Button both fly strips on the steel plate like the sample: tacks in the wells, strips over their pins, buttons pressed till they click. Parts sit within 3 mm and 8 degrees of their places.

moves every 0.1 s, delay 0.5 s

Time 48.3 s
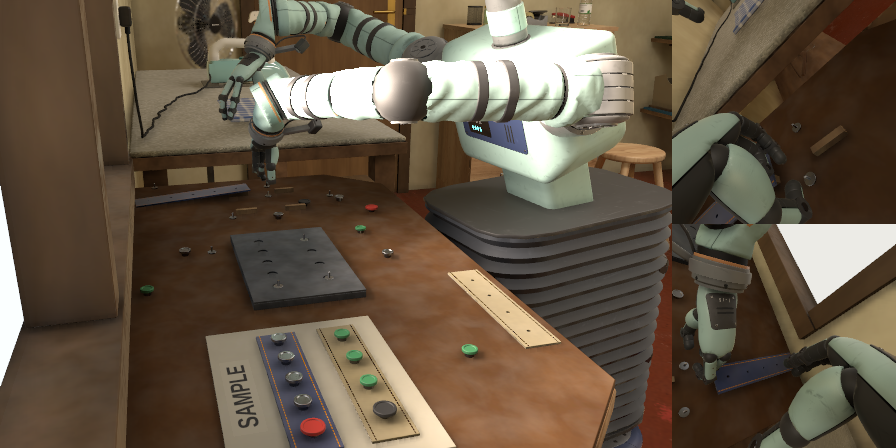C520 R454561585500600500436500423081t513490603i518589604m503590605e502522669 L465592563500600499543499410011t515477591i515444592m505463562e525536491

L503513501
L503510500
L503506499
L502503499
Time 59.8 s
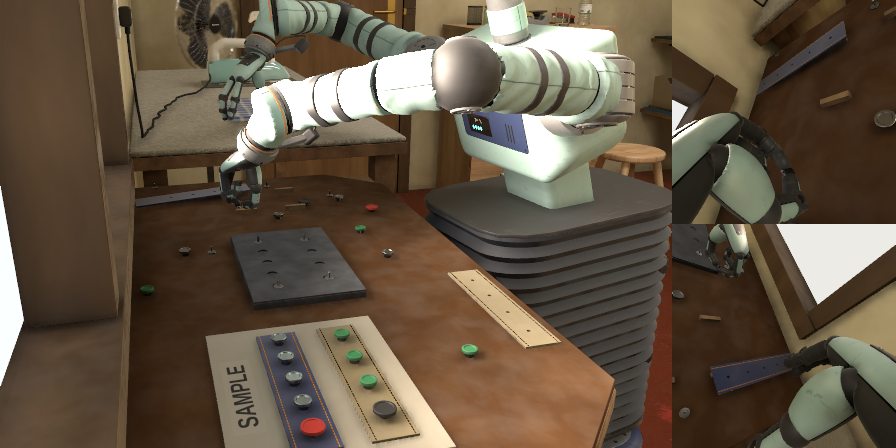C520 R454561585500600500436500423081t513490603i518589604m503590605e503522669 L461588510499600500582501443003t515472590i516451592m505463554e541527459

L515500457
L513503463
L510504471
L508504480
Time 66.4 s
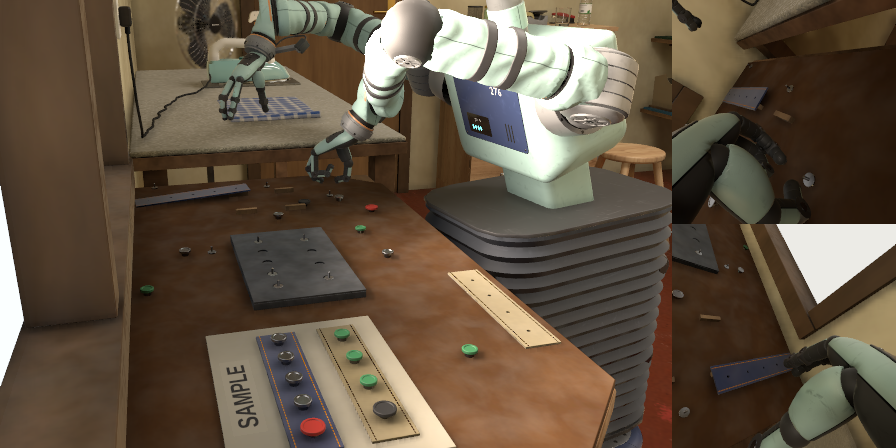C520 R454561585500600500436500423081t513490603i518589604m503590605e502522669 L496594564500600499600500492010t514477590i515444592m505464563e526518496

hold
hold
hold
Lt501498500i500503500
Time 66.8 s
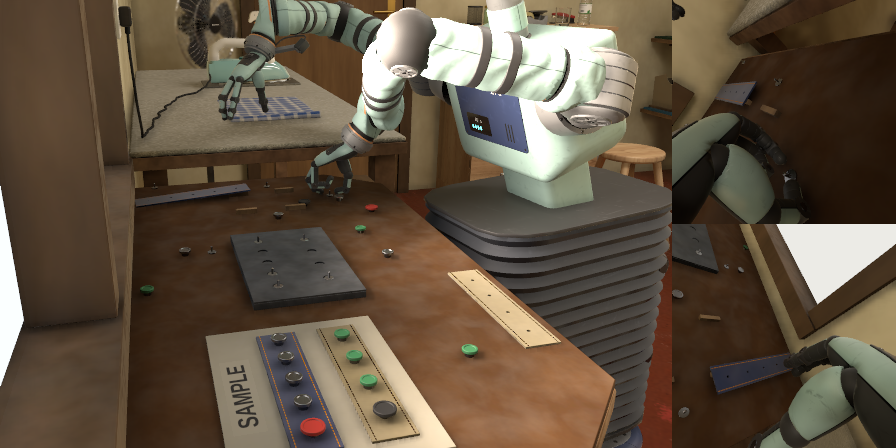C520 R454561585500600500436500423081t513490603i518589604m503590605e502522669 L495599565500600500600501492010t514477590i515444592m505464563e526520497

Lt500496500i500505500
hold
Lt500497500i501505500
Lt500498500i500505500
Lt500498500i500505500
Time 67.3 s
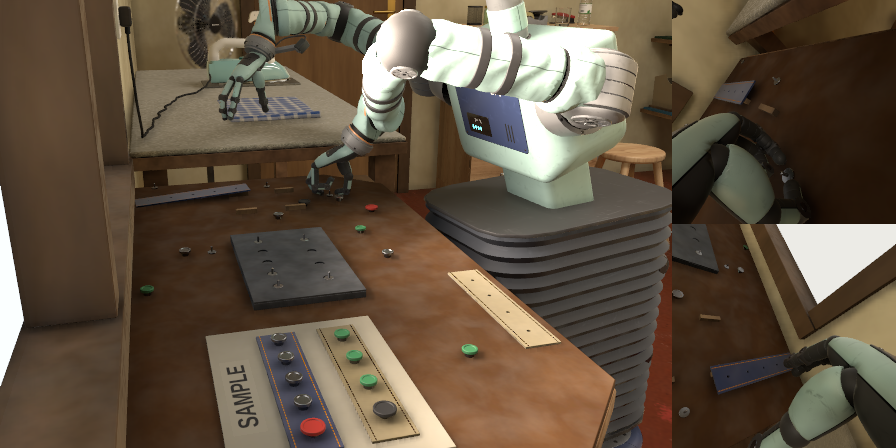C520 R454561585500600500436500423081t513490603i518589604m503590605e502522669 L496599565499600500600501492010t514477590i515445592m505464563e526520497

Lt500502500i500501500
Lt500500499i500502499m500500499
Lt501498498i501503498m500500497
L501495500t501496499i501504498
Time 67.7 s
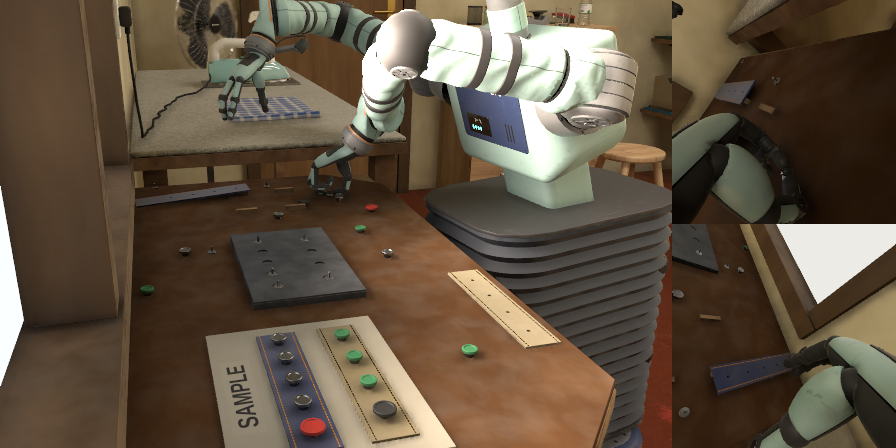C520 R454561585500600500436500423081t513490603i518589604m503590605e502522669 L496599565500600500600501492003t514473590i515450592m505464563e526520497

L501490500m500500497
L502485499m500500497
L502481498
L500481488t500496498m500500497
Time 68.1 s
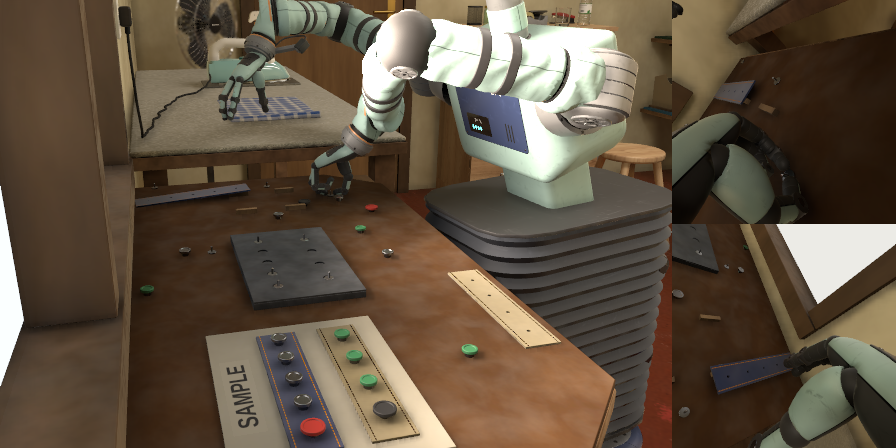C520 R454561585500600500436500423081t513490603i518589604m503590605e502522669 L496599565500600500600500492003t514473590i515452592m505464562e526520497

L499483476
L498486465
L497489457m500499498
L497494453
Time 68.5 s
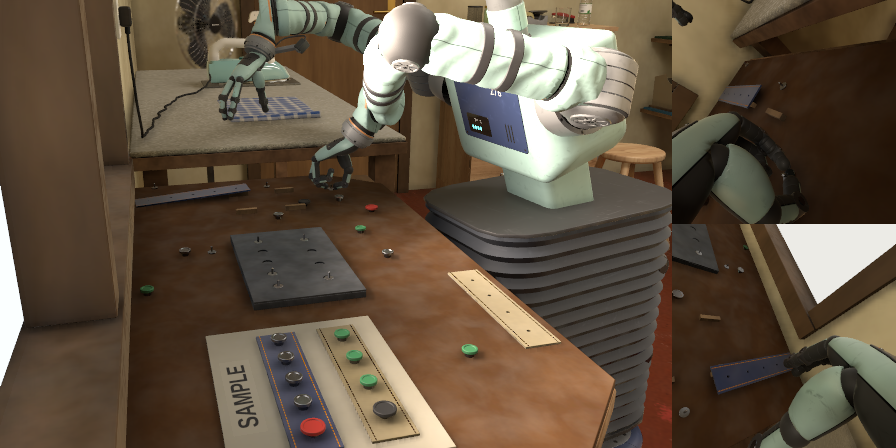C520 R454561585500600500436500423081t513490603i518589604m503590605e502522669 L496594565499600500600501492003t515473591i516452591m505464558e527516496

L498498452
L498499451
L497499452
L497498452
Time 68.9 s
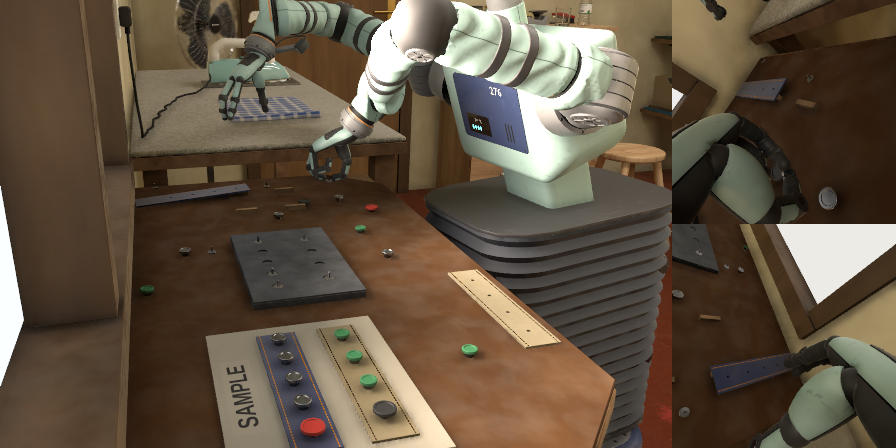C520 R454561585500600500436500423081t513490603i518589604m503590605e502522669 L494588550499600501600501492003t515473591i516452592m505463555e532513481

L497498452
L497499451
L497499451
L497499452e528500479
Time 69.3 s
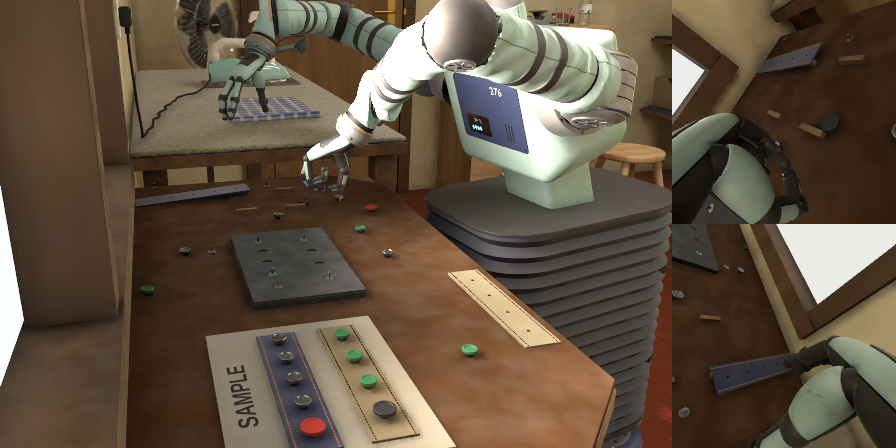C520 R454561585500600500436500423081t513490603i518589604m503590605e502522669 L493588532499600501600501492003t515473591i516452592m505463554e539514467

L497499453e526500483
L497501458
L498503465
L499504475
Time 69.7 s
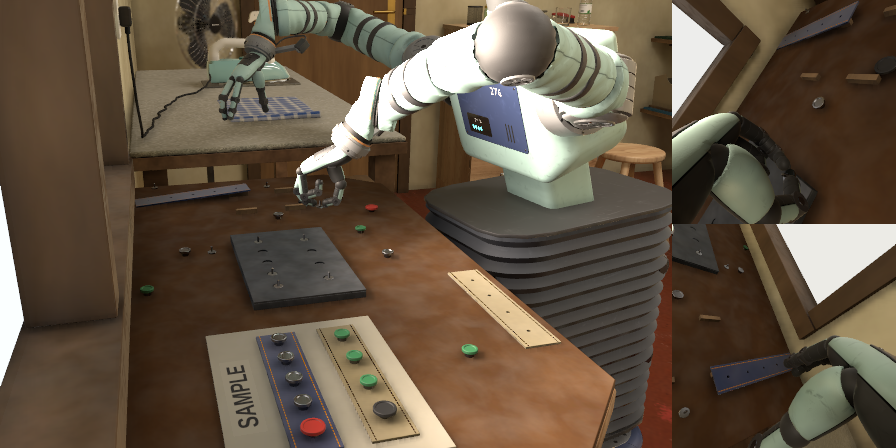C520 R454561585500600500436500423081t513490603i518589604m503590605e503522669 L491588510499600501600501492003t515473591i516452592m505463554e552516451

L500503484
L500501492
hold
hold
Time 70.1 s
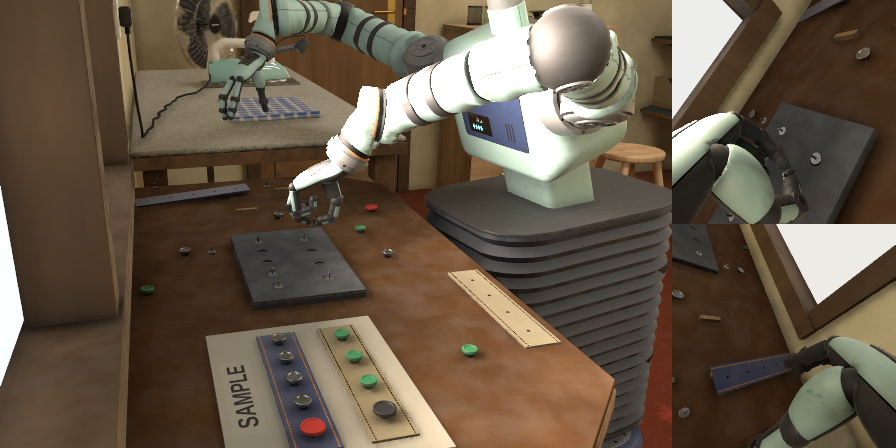C520 R454561585500600500436500423081t513490603i518589604m503590605e503521669 L490589491499600501600501492003t515473591i516452592m505463554e564517443

hold
hold
L501505502
L501511504499500499500
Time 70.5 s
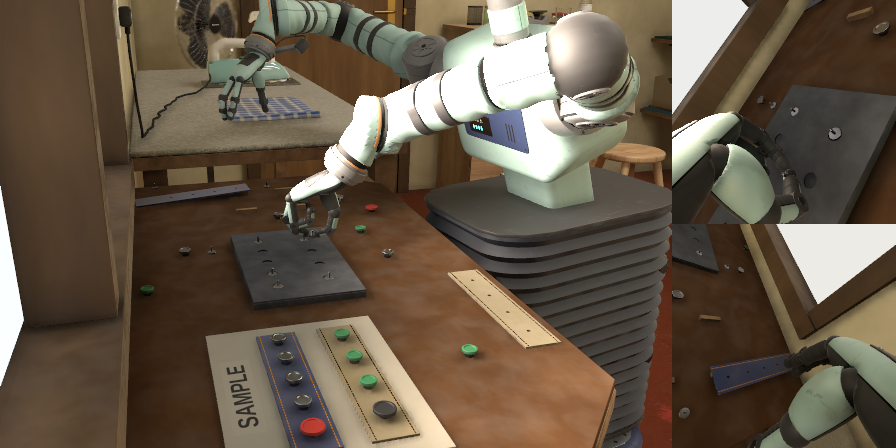C520 R454561585500600500436500423081t513490603i518589604m503590605e502521669 L489590485499600500600501492003t515473591i516452592m505463554e568519440

L501511503
L501508502500500500500
L501505501
L502502500
hold
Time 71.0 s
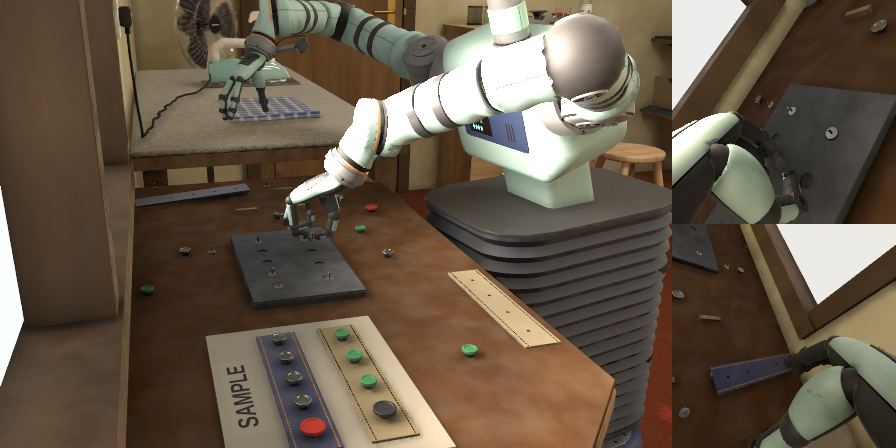C520 R454561585500600500436500423081t513490603i518589604m503590605e502521669 L489592485500600500600500492003t515473591i516452592m505463554e568519440

L501499500
hold
hold
hold
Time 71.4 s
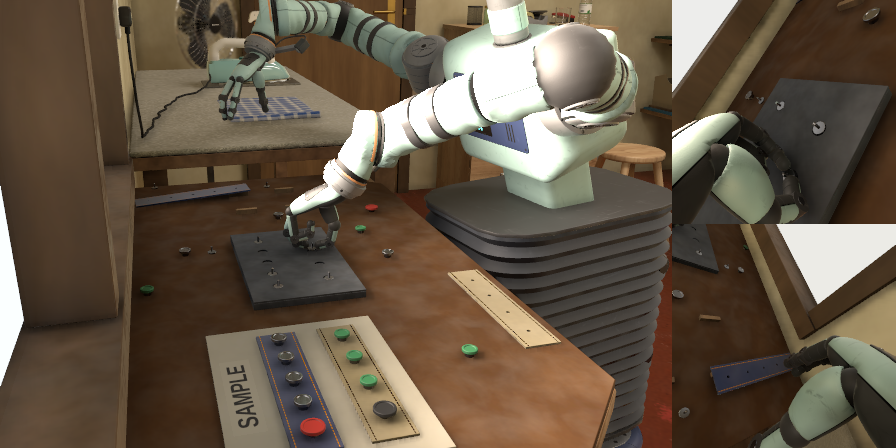C520 R454561585500600500436500423081t513490603i518589604m503590605e503521669 L489596486500600500600500492003t515473591i516452592m505463554e566522441

Ri499500500m500494500
Ri498500500m500472495
Ri496500500m501453477
Ri496500500m502458464
Rm503477467
hold
Rm500498493
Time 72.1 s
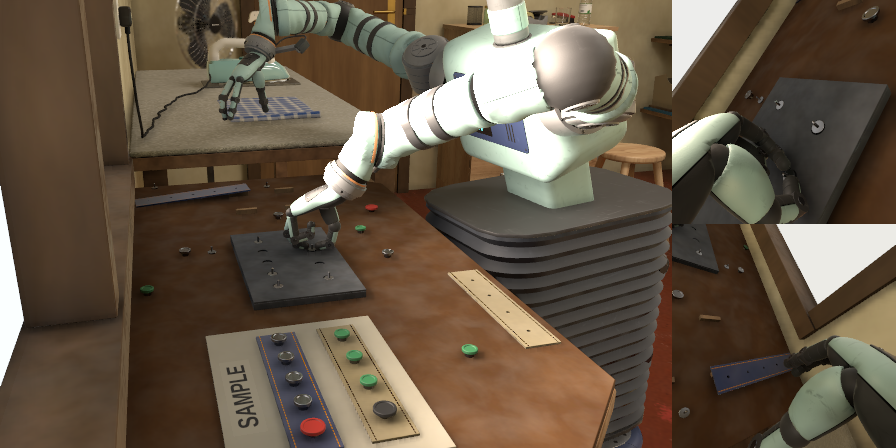C520 R454561585500600500436500423081t513490603i517589604m503585605e502521669 L489596486500600500600500492003t515473591i516452592m505463554e566522441

Rm500499495
R502499500t500502501i500497501 Li500503499
R503505499500497500500t500508501i500492499 L501498500t500499500i500501500
R504512498500494500500t500510498i500488493 Lt500501500i500499500
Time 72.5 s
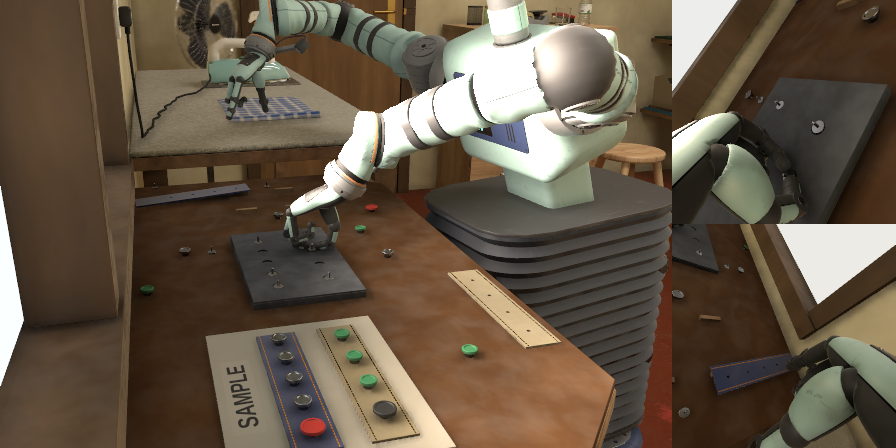C520 R454561585500600500436500423061t513490603i513588604m505538572e502521669 L489596486500600500600500492003t515473591i516452592m505463554e566522441

R507521496500491500500t500512494i500488489 L501497500t500502500
R509530495499490501500t500508494i500490488 L501496500t500503500i500497500
R511538494499490501500i500490493 L501495500t500505500i499493500m500501503
R512542493500490500500t497497492i501490497 L501493500t500503500m500500505
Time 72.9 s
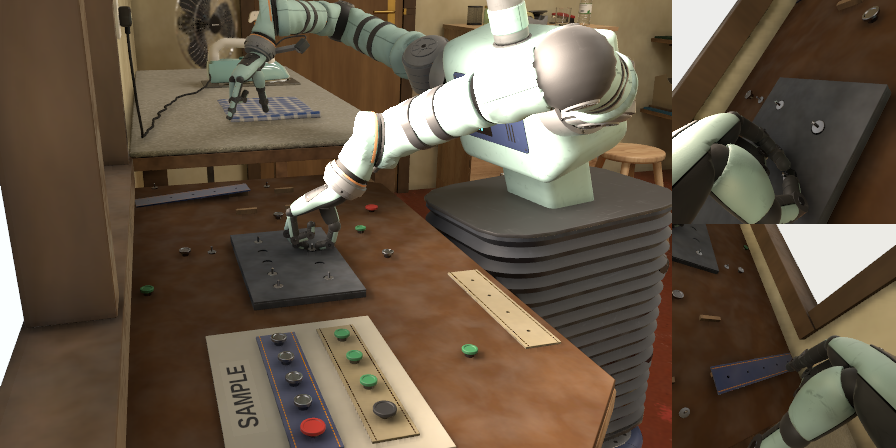C520 R455561585500600500436500423059t513490603i513587605m505536563e503521669 L489596486500600500600500492003t515473591i516452592m505463554e566522441

R511538494500489500500i501491499 L501492500t500501500m500500505
R510532495500489500500t499500488 L502492498m500500505
R508522496500491500500t500507492i501495500 L504489490500499500500i500499500
R505514497500494500500t500511495 L507486479
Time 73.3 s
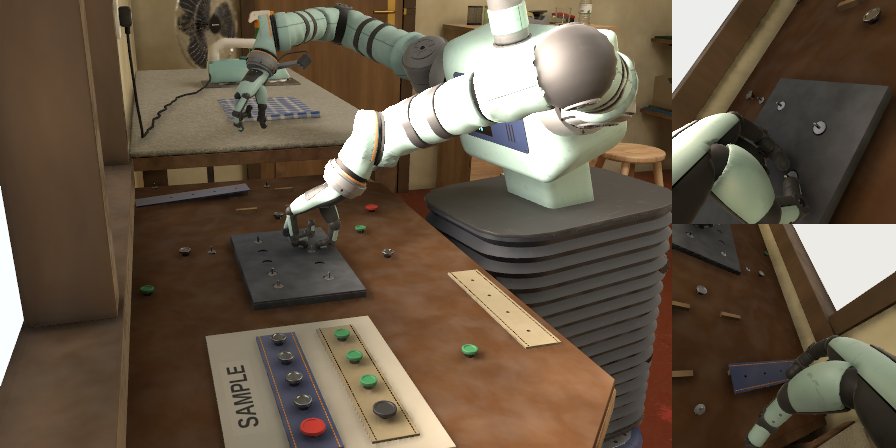C520 R457570583500600500446500416033t516508603i513570595m505536562e502524669 L489595486500600500600500492005t515475590i516451592m505463554e566521441

R503506499500496500500t500511498 L509487467500498500500m500500501
Rt501510499 L511490459500498500500
Rt500501499i500496498 L512491455500498500500
R501498500t501511496i502485493m500500498 L512491454500498500500
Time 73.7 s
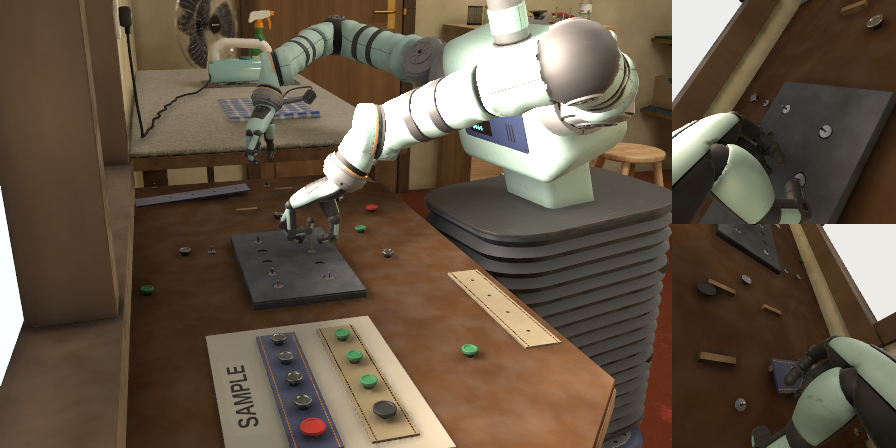C520 R461589580500600500462500408028t513507594i514559592m505536562e499531668 L490592485500600500600500492011t515477590i515445592m505463561e568519440

Rt500501500i499500500m500501500 L512489455500498500500e524497496
Rt500501501i499505502m500500501 L512487456500498500500
Rt500498501m500500501 L510488461499498500500
L508490468499498500500
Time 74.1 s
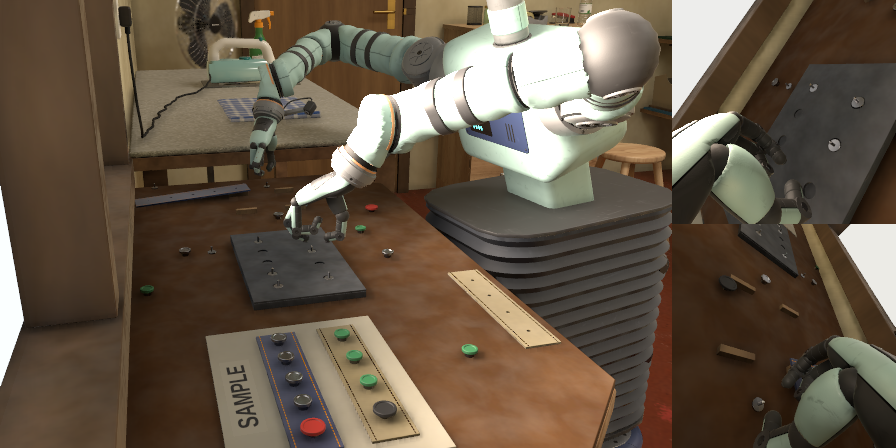C520 R462592580500600500467500406015t514519591i515556592m505536562e498533668 L493588472500600500600500494011t515477590i515444592m505463562e577518437

L507492476500498500500
L505494485500498500500
L502496493
L501498498
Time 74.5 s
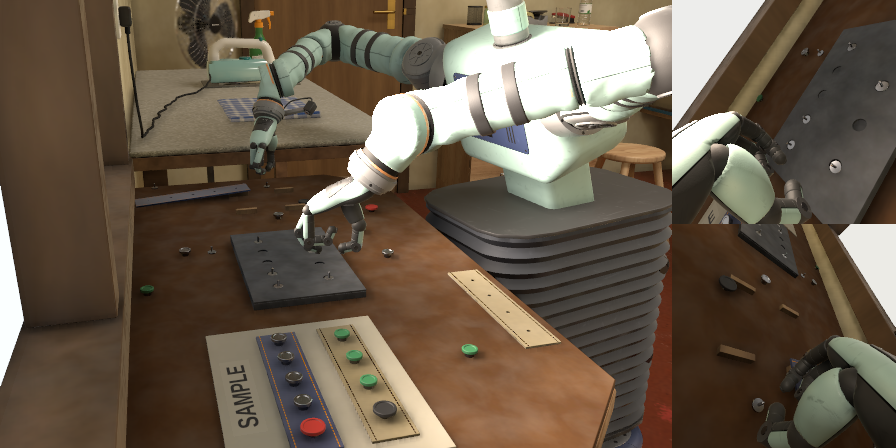C520 R462592580500600500466500406010t514523590i515554591m505536562e498533668 L498583450500600500600500498011t515477590i515444592m505463562e592517434

hold
hold
hold
hold
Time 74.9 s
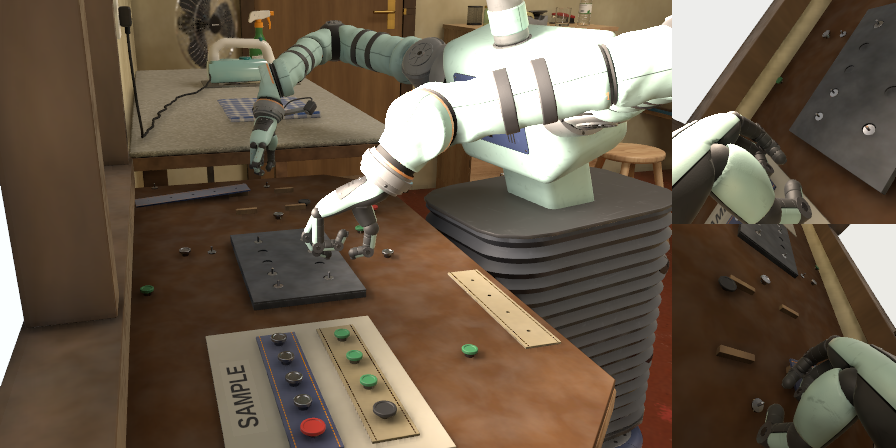C520 R462592580500600500466500406011t514523590i514556591m505536562e498533668 L501581441500600500600500500011t515477590i515444592m505463562e595517434

R501498501
R502497501 L500498501
hold
R501498500
hold
L501499501
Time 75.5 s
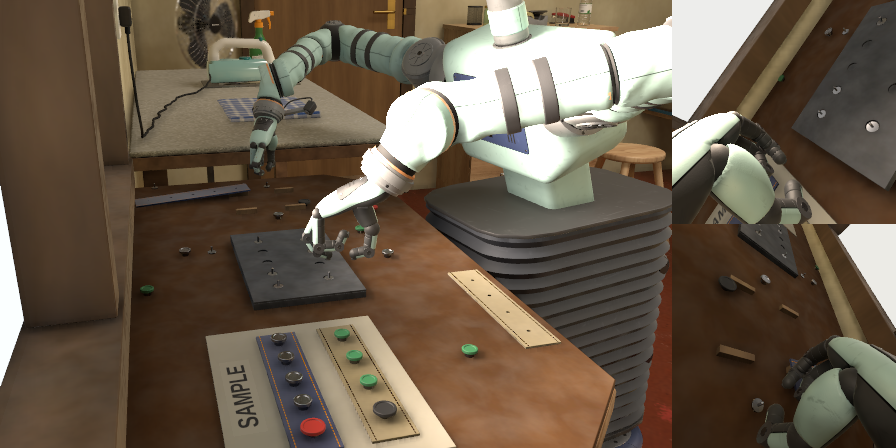C520 R462592580500600500466500406011t514523590i514556591m505536562e498533668 L501581440500600500600500500011t515477590i515444592m505463562e595517434

R501503500
R502511499
R503514499
R502513500500501500500
R501509500
R501505500
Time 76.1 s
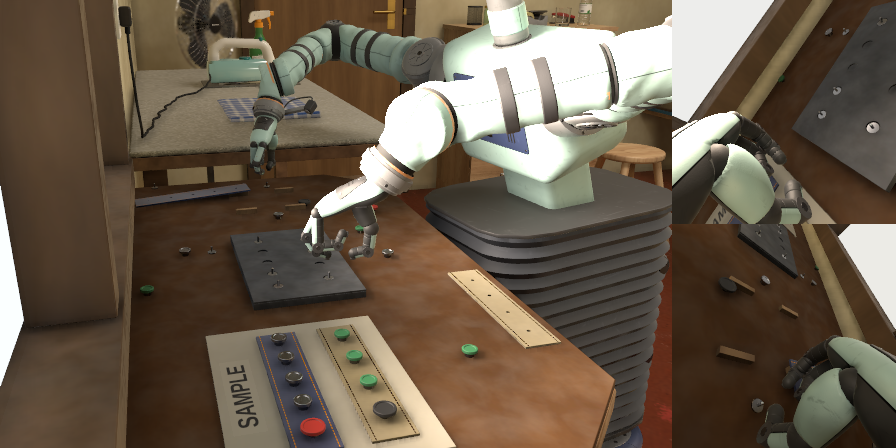C520 R462592580500600500466500406011t514523590i514556591m505536562e499532668 L500581441500600500600500500011t515477590i515444592m505463562e595517434

R501502501
hold
hold
R501499500t500502500i500497500
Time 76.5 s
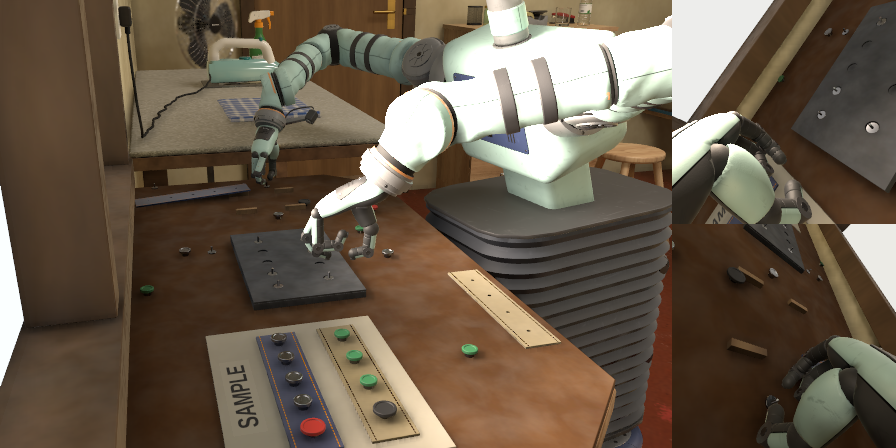C520 R463597579500600500466500406011t514523590i514556591m505536562e498536667 L500581441500600500600500500011t515477590i515444592m505463562e595517434

Rt501504500i501495500
hold
Rt500503500i500495500
Rt500502500i500495500
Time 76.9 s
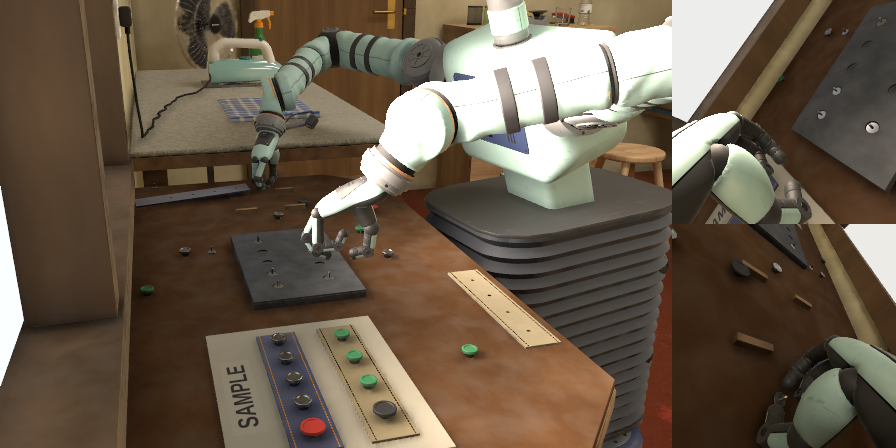C520 R463599580500600500466500406011t514523590i514556591m505536562e497536667 L501581441500600500600500500011t515477590i515444592m505463562e595517434

Rt500502500
Rt500502500i501495500
Rt500499499i500499499
Rt500502498i500497498m500500498
Rm500500497
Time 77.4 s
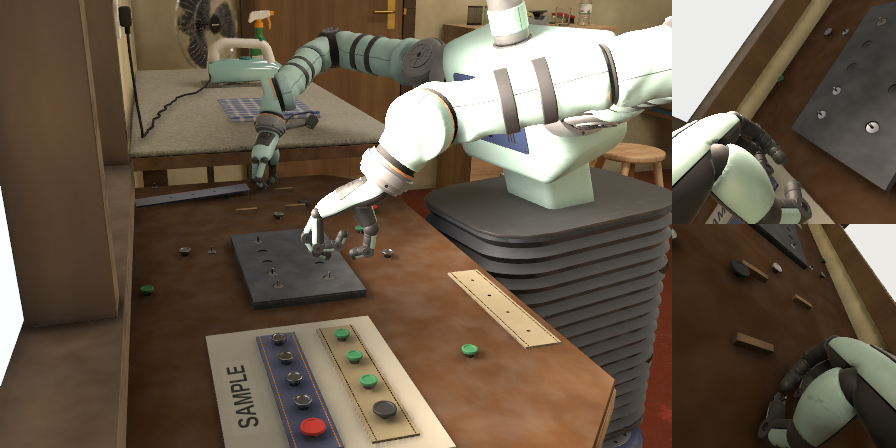C520 R463599579500600500466500406005t515526590i515551591m505536562e497537667 L501581441500600500600500500011t515477590i515444592m505463562e595517434

R501498501t501504499i501496499
R501494501m500500497
R501490500
R501485500t500505498m500500497
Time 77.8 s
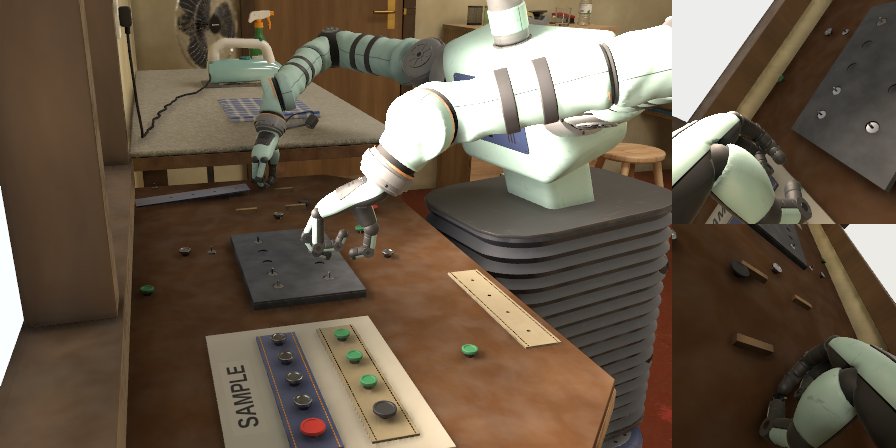C520 R463599579500600500466500406003t515527591i515548592m505536562e497537667 L501581441500600500600500500011t515477590i515444592m505463562e595517434

R501482498
R502482488
R502483476m500501498
R503486464
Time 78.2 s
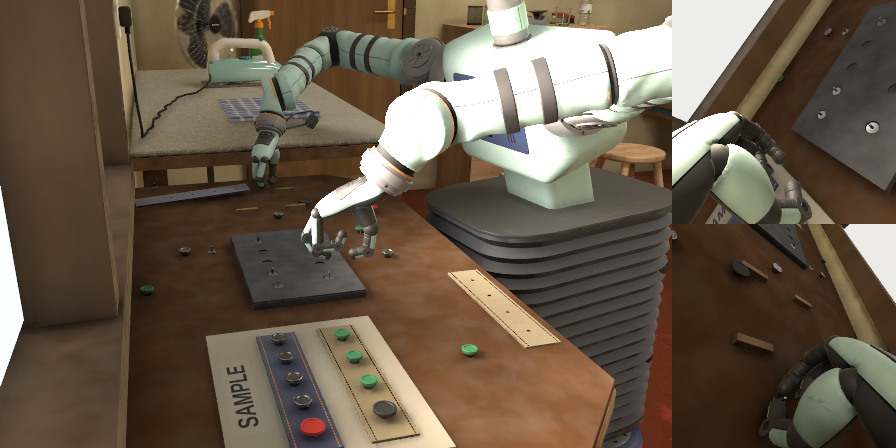C520 R463598580500600500466500406003t515527590i516548592m505536558e498536667 L500581441500600500600500500011t515477590i515444592m505463562e595517434

R504489456
R504493452
R504497450
R505498450
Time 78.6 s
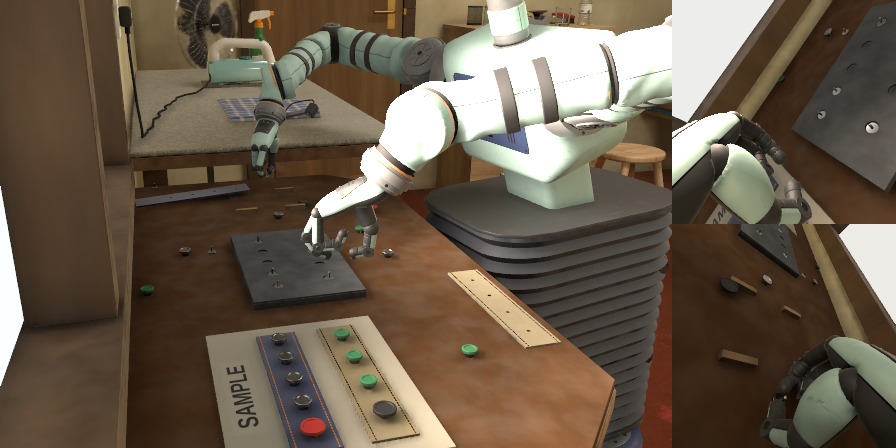C520 R463591576500600500466500406003t514527590i516548592m505536556e495536665 L501581441500600500600500500011t515477590i515444592m505463562e595517434

R505498451
R505498450
R505499450
R504499450
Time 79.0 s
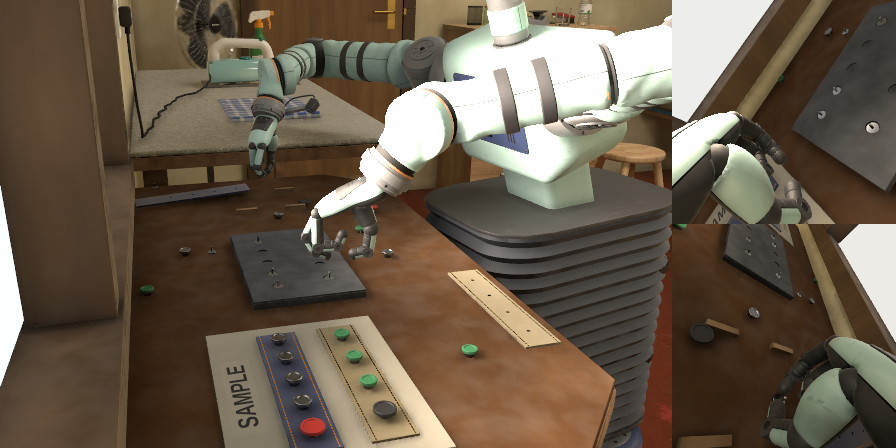C520 R465588556500600500466500406003t514527590i516548592m505537555e483545648 L500581441500600500600500500011t515477590i515444592m505463562e595517434

R504499451 L501498501
R504499451
R504498451
R504498451
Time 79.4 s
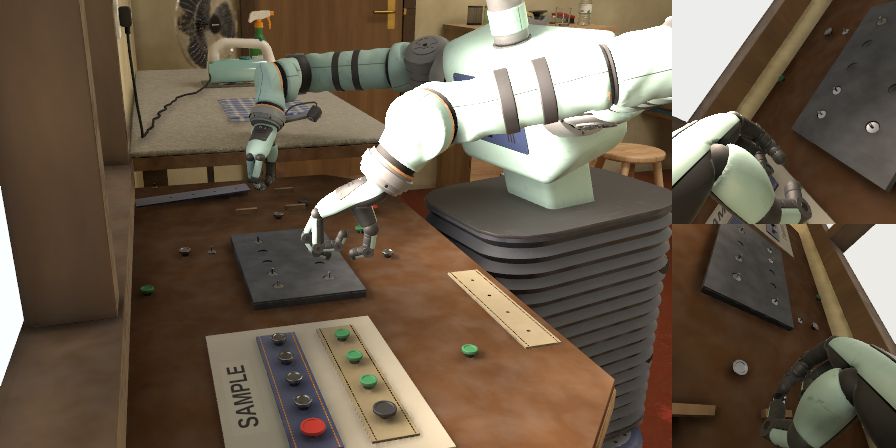C520 R467588534500600501466501406003t514527590i516548592m505537555e475549627 L501581441500600500600500500011t515477590i515444592m505463562e595517434

R504499452
R503502458
R503504465t501504498
R502504476
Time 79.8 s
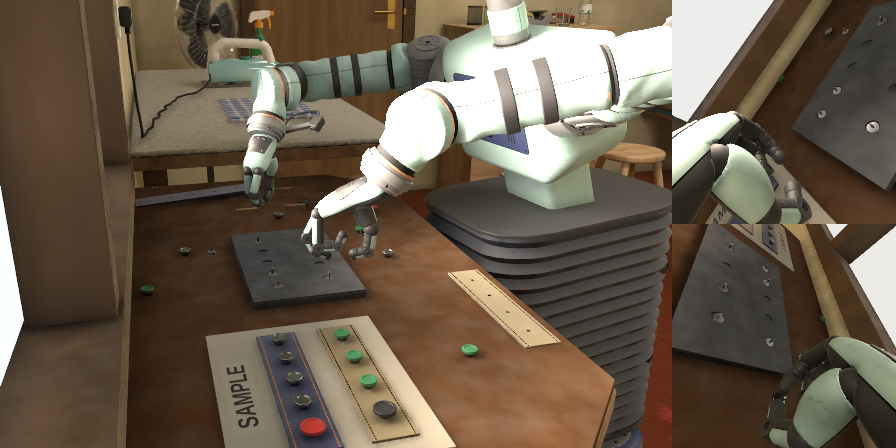C520 R468588514501600501466501406003t514527590i516548592m505537555e474551610 L501581441500600500600500500011t515477590i515444592m505463562e595517434

R501503485
R500501493
hold
R500499502
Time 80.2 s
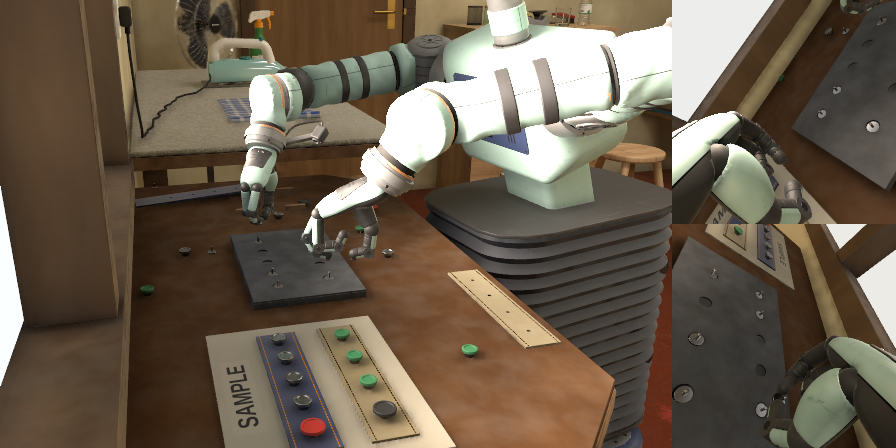C520 R470588493500600501466501406003t514527590i516548592m505537555e478551589 L501581440500600500600500500011t515477590i515444592m505463562e595517434

hold
hold
hold
hold
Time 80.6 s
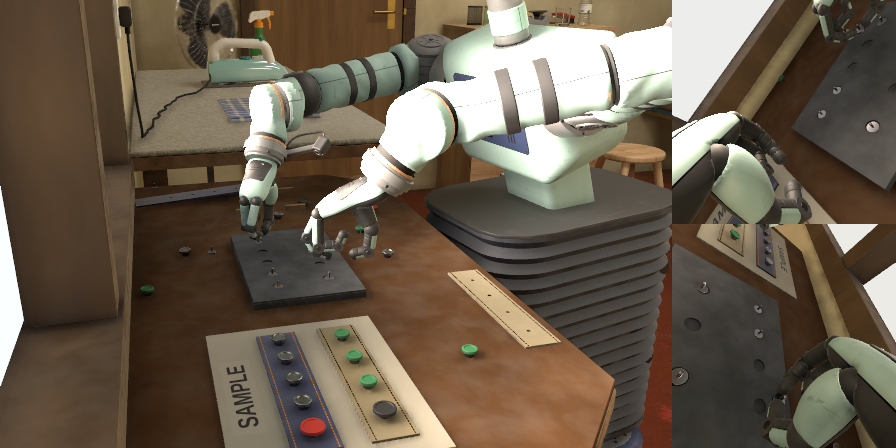C520 R470590485500600501466501406003t515527590i516548592m505537555e481551581 L501581440500600500600500500011t515477590i515444592m505463562e595517434

R500498502
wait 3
R502504501
R503510501
R503510501
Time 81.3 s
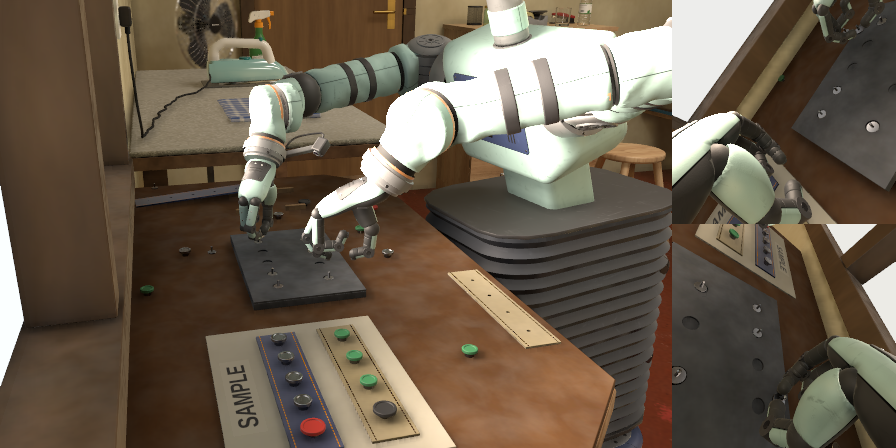C520 R470590485500600500466500406003t515527590i516548592m505537555e481552581 L501581440500600500600500500011t515477590i515444592m505463562e595517434

R503507501
R502505501
R501502502
R500500502t501504499i500496497
hold
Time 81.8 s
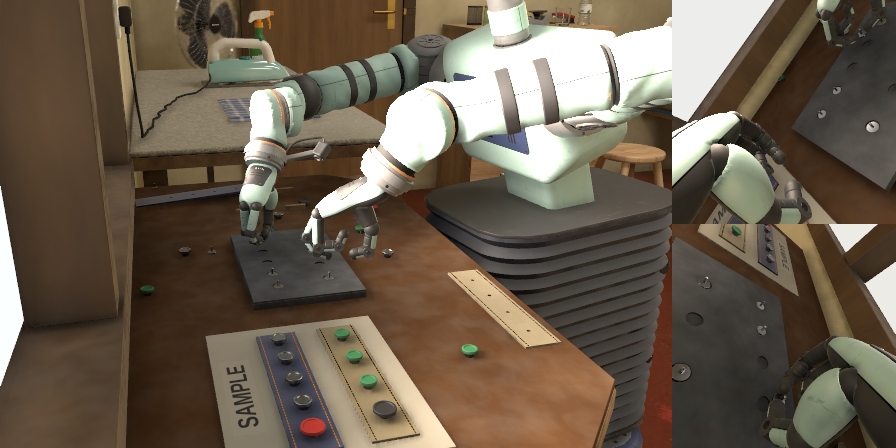C520 R471593485500600500466500406003t515527590i516548592m505537555e481554581 L501581440500600500600500500011t515477590i515444592m505463562e595517434

hold
R501498501
Rt501504499i501497499
Rt500501500i500499500
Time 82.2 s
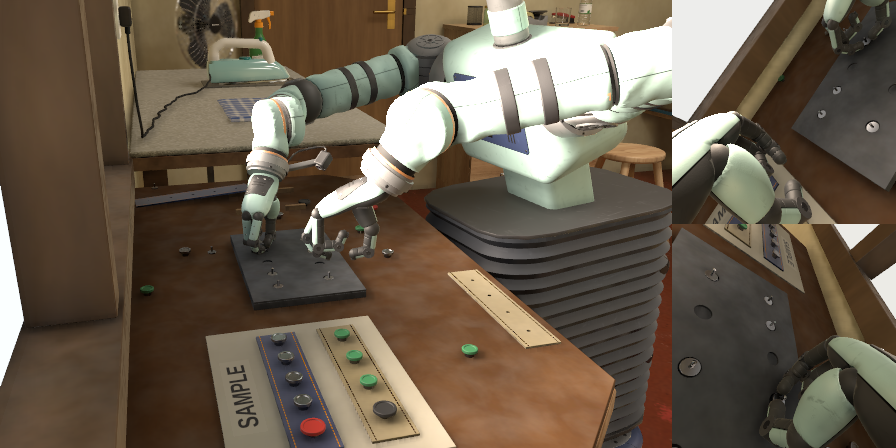C520 R471596485500600500466500406003t515527590i516548592m505537555e482555581 L501581440500600500600500500011t515477590i515444592m505463562e595517434

Rt500499500i500501500
Rt500498500i500502500
Rt500497500i500503500
Rt499495499i499507500m500499503
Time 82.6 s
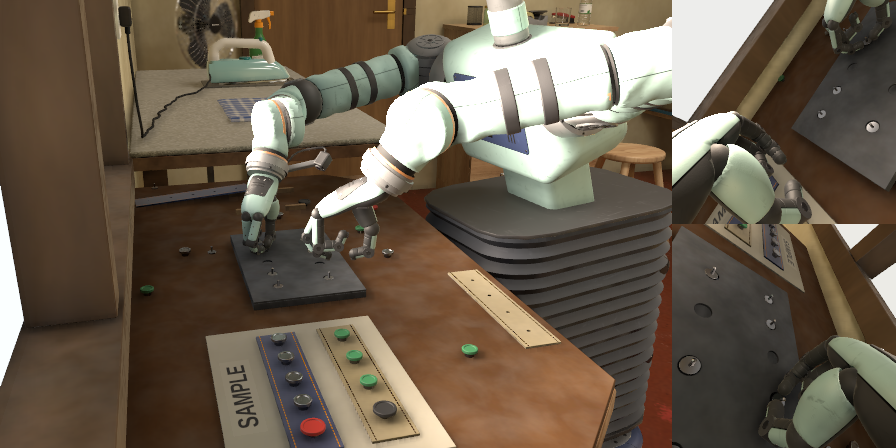C520 R471596485500600500466500406003t515526591i515547591m505537555e482555581 L501581440500600500600500500011t515477590i515444592m505463562e595517434

Rt499498499m500500505
Ri499505500m500500506
R501497501
R501494501m500500503
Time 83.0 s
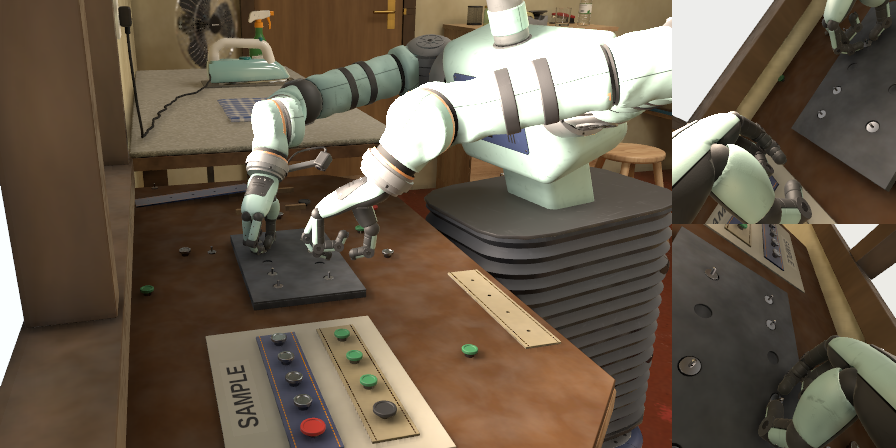C520 R471596485500600500466500406004t515526591i516548591m505537555e482555581 L501581440500600500600500500011t515477590i515444592m505463562e595517434

R501491502
R501491502
R499492502500499500500
R492489504500496500500
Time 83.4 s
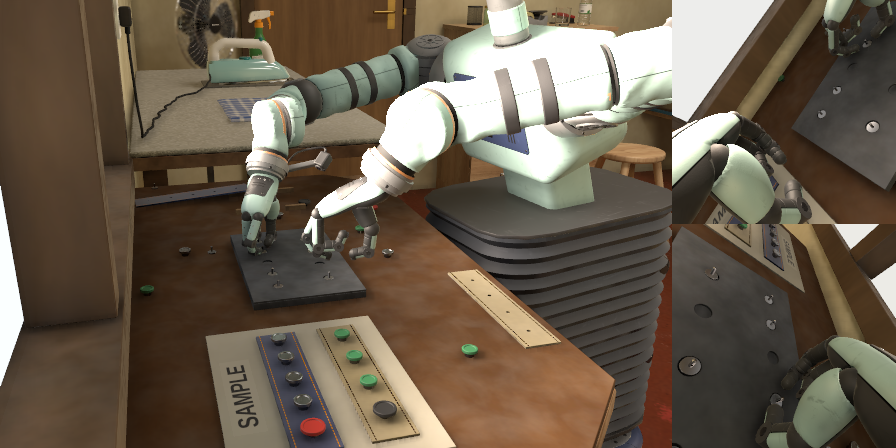C520 R471596485500600500466500406011t515523590i515555591m505537559e482555581 L501581440500600500600500500011t515477590i515444592m505463562e595517434

R483486506500494500500
R474490509500492500500
R468496511500490500500
R469502510500490500500
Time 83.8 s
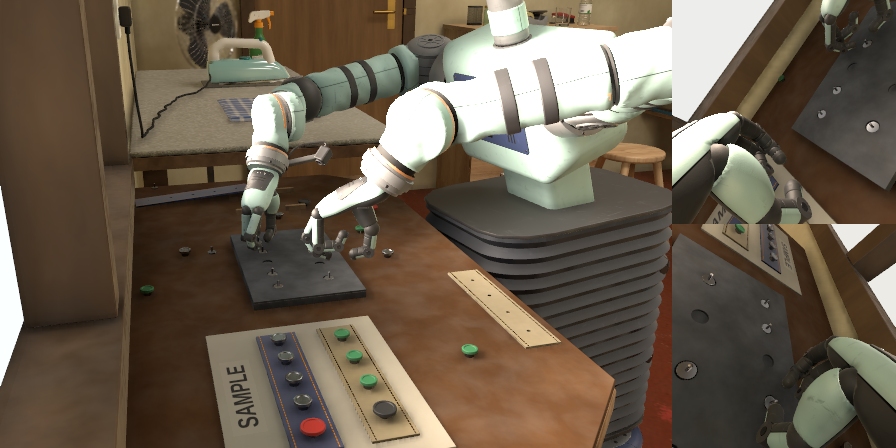C520 R471593485500600500466500406011t514523590i514556592m505537562e481554581 L501581441500600500600500500011t515477590i515444592m505463562e595517434

R474505509500490501500
R482504507500492501500
R488502505500494500500
R495500503499496500500
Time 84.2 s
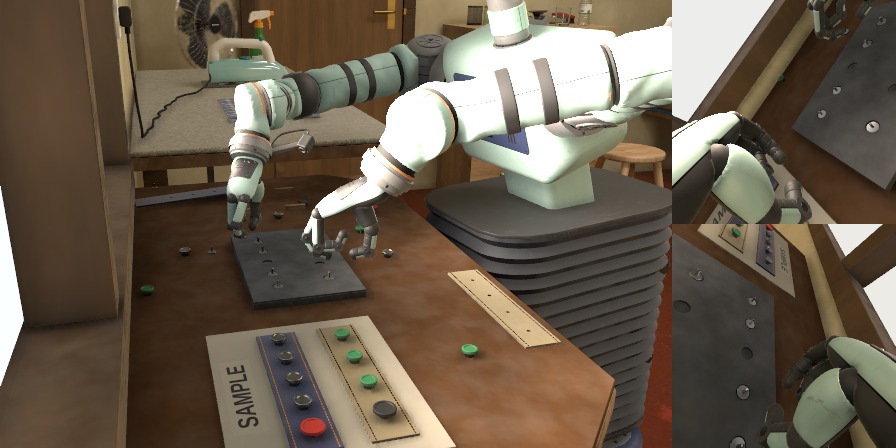C520 R464589487500600500474500403011t514523590i514556592m505537562e481552582 L501581440500600500600500500011t515477590i515444592m505463562e595517434

R499499502
R501499502500500501500
hold
hold
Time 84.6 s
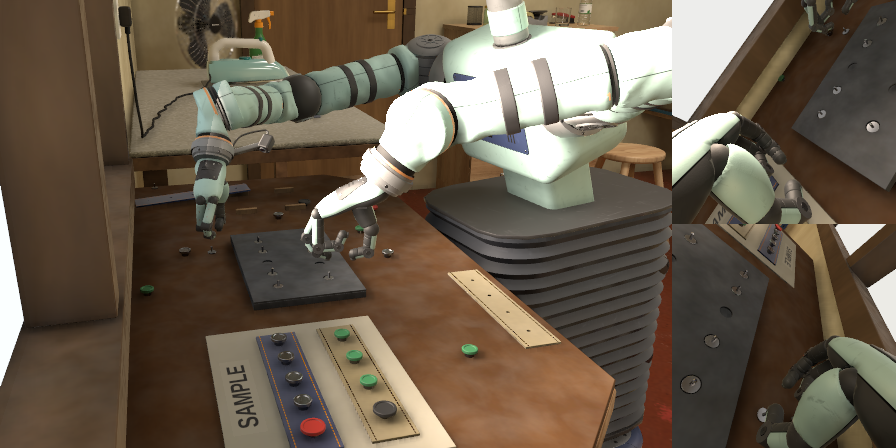C520 R452591490500600501488501401011t514523590i514556592m505537562e481553580 L501581440500600500600500500011t515477590i515444592m505463562e595517434

hold
hold
hold
hold
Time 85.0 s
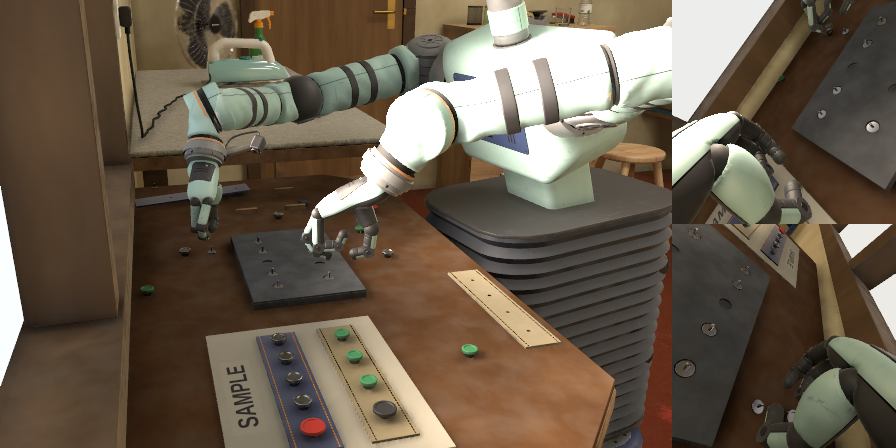C520 R450592490500600500492500400011t514523590i514556592m505537562e482553580 L501581441500600500600500500011t515477590i515444592m505463562e595517434

hold
R503505502
R504512503
R503513503
R501510502
R501507502
R502503502
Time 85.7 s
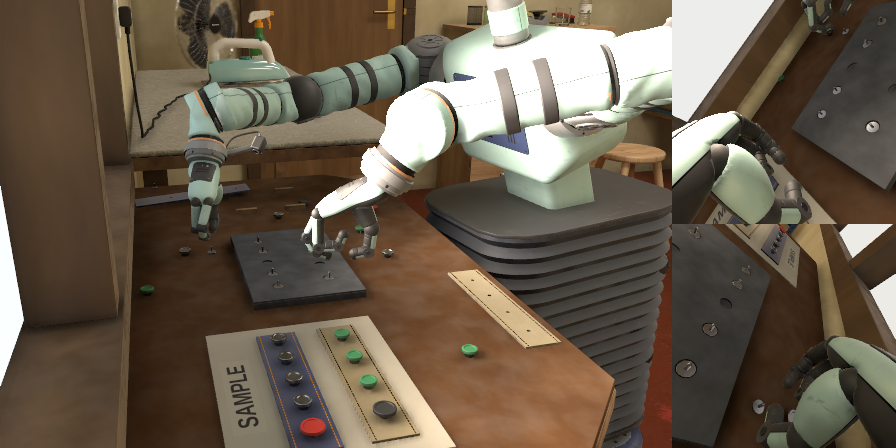C520 R451593490500600500492500400011t514523590i514556592m505537562e482554580 L501581440500600500600500500011t515477590i515444592m505463562e595517434

R502500501
hold
hold
R501498502t500502500i500497500
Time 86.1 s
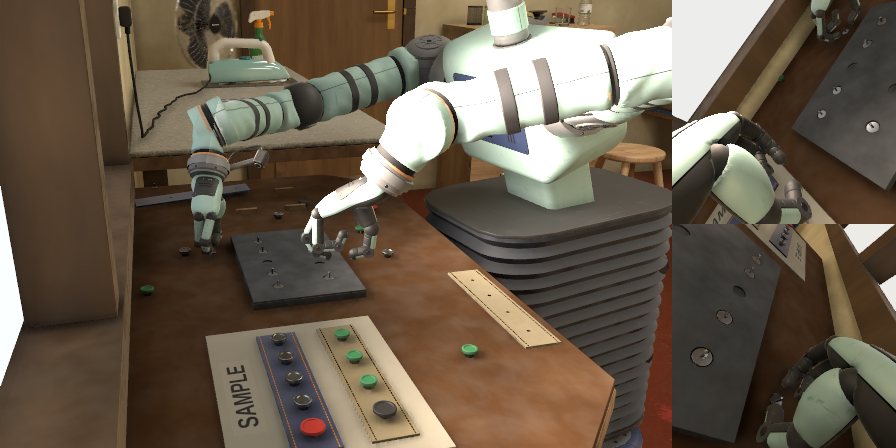C520 R451598491500600500492500400011t514523590i514556592m505537562e482556580 L501581441500600500600500500011t515477590i515444592m505463562e595517434

Rt500505500i500495500
hold
Ri500495500
Ri500495500
Rt500501500i501495500
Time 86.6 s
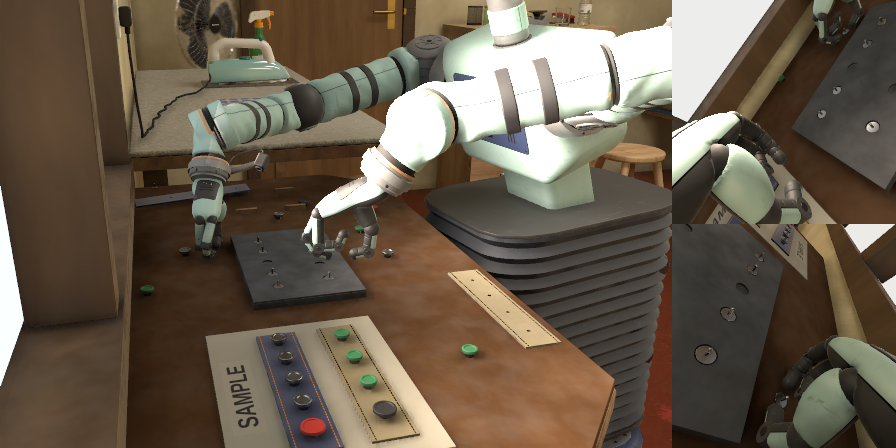C520 R451599491500600500492500400011t514523590i514556591m505537562e483557580 L501581440500600500600500500011t515477590i515444592m505463562e595517434

Rt500499500
Rt500500499i500498499
Rt500502498i500497498m500500497
R501494501i500498498
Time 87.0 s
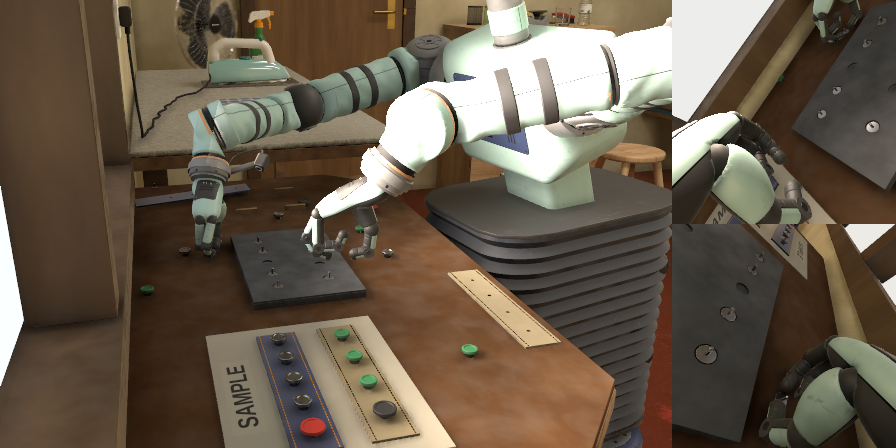C520 R451599491500600500492500400004t515527590i515551592m505537562e482557581 L501581441500600500600500500011t515477590i515444592m505463562e595517434

R501489501t501505498i501496498
R501484502m500500497
R503482501
R510482495500503500500m500500497e500488496
